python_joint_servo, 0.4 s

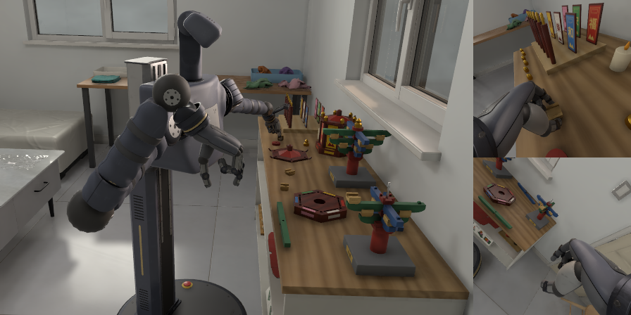R joints 8 70 44 121 102 -108 -4, 341 -401 332, 1 -1 -100, 82 57 0, 29, tips 15 16 125, 15 77 126, 7 43 74, -10 40 66, -22 39 59. L joints 124 121 -124 47 63 -36 58, 91 927 18, 35 12 -93, 31 -95 0, 16, tips 15 -25 124, 15 -68 125, 7 -44 74, -10 -40 66, -22 -39 59. Torso joints 620. Base. Camera 674 -1157 694, -35 87 -35, 92 38 3
right.servo_j([0.144, 1.214, 0.768, 2.115, 1.788, -1.883, -0.068])
right.gripper.move(0.029)
right.move_thumb(0.015, 0.016, 0.125)
right.move_index(0.015, 0.077, 0.126)
right.move_middle(0.007, 0.043, 0.074)
right.move_ring(-0.010, 0.040, 0.066)
right.move_little(-0.022, 0.039, 0.059)
left.servo_j([2.172, 2.119, -2.158, 0.824, 1.102, -0.628, 1.007])
left.gripper.move(0.016)
left.move_thumb(0.015, -0.025, 0.124)
left.move_index(0.015, -0.068, 0.125)
left.move_middle(0.007, -0.044, 0.074)
left.move_ring(-0.010, -0.040, 0.066)
left.move_little(-0.022, -0.039, 0.059)
torso.move(0.620)
base.move(0.000, 0.000, 0.000)

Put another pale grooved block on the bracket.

right.servo_j([0.144, 1.215, 0.767, 2.114, 1.788, -1.882, -0.068])
right.move_little(-0.021, 0.040, 0.059)
left.servo_j([2.000, 2.125, -1.946, 0.984, 1.112, -0.749, 1.006])
left.gripper.move(0.000)
left.move_thumb(0.016, -0.036, 0.122)
left.move_index(0.017, -0.056, 0.123)
left.move_middle(0.007, -0.044, 0.068)
left.move_ring(-0.010, -0.040, 0.060)
left.move_little(-0.021, -0.040, 0.055)
